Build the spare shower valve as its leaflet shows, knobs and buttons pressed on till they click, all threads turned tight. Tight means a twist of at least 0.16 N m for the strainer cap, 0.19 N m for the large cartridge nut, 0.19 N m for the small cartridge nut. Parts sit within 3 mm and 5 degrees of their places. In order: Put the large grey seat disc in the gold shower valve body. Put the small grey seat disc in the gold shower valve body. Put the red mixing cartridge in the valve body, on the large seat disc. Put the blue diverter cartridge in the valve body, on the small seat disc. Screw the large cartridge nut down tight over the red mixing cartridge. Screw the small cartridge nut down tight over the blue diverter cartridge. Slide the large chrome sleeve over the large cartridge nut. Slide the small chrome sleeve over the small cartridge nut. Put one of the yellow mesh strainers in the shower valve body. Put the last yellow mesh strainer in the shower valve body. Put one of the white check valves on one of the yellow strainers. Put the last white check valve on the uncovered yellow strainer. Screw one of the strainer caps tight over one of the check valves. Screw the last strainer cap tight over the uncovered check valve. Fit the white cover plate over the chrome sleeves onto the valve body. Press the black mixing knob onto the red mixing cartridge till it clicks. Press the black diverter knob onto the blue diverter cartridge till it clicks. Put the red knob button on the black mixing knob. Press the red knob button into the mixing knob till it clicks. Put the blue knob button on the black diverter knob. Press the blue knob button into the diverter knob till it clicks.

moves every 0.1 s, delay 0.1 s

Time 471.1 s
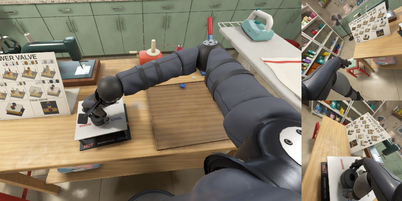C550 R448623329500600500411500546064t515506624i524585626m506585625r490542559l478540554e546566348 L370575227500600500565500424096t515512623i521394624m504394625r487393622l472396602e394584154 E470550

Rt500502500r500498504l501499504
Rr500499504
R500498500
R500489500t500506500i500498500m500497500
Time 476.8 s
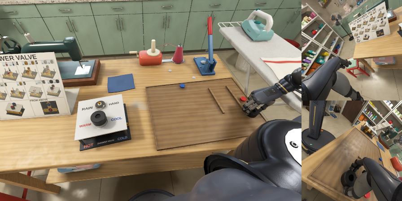C550 R627645353500600500401500487054t515512624i524581625m506582625r490540566l479539559e623560297 L370575227500600500565500424096t515512623i521394624m504394625r487393622l472396602e395584154 E470550

Rt500499500i500495500m500495500
Ri500495500m500495500
Rt500508499i500497499m500498499r500500499
Rt502526495i499492498m500492497r500500497l500500498
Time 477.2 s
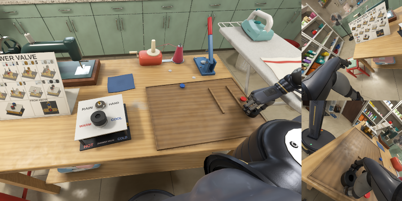C550 R627645353500600500401500487048t515513624i524575625m506575625r490540566l479539559e623560298 L370575227500600500565500424096t515512623i521394624m504394625r487393622l472396602e395584154 E470550

Rt503540488i498485496m500486495l501500497
Rt504540487i498481496m500482494r500500497
Rt504540487i498478495m500480494r500500497l501501497
Rr500500497
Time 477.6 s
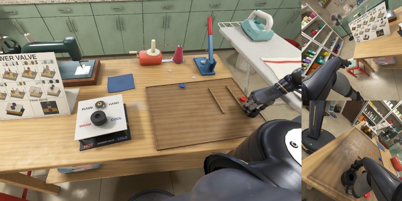C550 R627645353500600500401500487043t515518624i524576625m506576625r490540563l479539557e623560297 L370575227500600500565500424096t515512623i521394624m504394625r487393622l472396602e394584154 E470550

R500498500r500500497l500500498
R499489500t504541486r500501497l500500498
R499480500
R499484499
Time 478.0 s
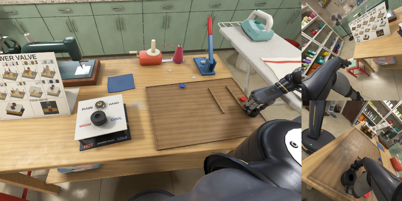C550 R627643353500600500401500487043t515517624i524575625m507575625r490540560l479540554e624559296 L370575227500600500565500424096t515512623i521394624m504394625r487393622l472396602e394584153 E470550

R496492499r500501498l500501498
R479491500
R462485500
R452485499r499501499l500501499
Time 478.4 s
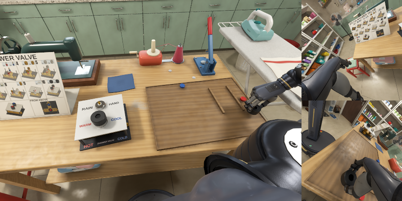C550 R623637352500600500401500487043t515517624i524575625m507575625r490541557l478541552e625558292 L370575227500600500565500424096t515512623i521394624m504394625r487393622l472396602e394584153 E470550

R448490499e503500489
R447493499e502502494
R447493500r500501499
R448493500
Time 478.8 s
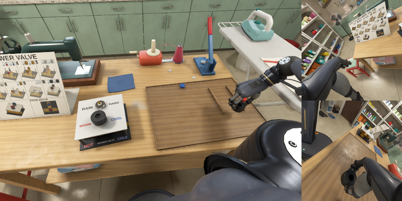C550 R601632352501600500401501487043t515517624i524575625m507575625r490542556l478542551e627557286 L370575227500600500565500424096t515512623i521394624m504394625r487393622l472396602e395584154 E470550

R448493499
R447493499
R447494499
R448494499
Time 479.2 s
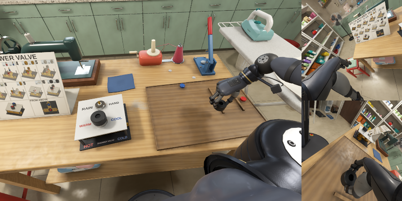C550 R578629352501600500401501487043t515517624i524575625m507575625r490543556l478542551e626557289 L370575227500600500565500424096t515512623i521394624m504394625r487393622l472396602e394584154 E470550

R448493499
R448493499
R447493499
R447493500
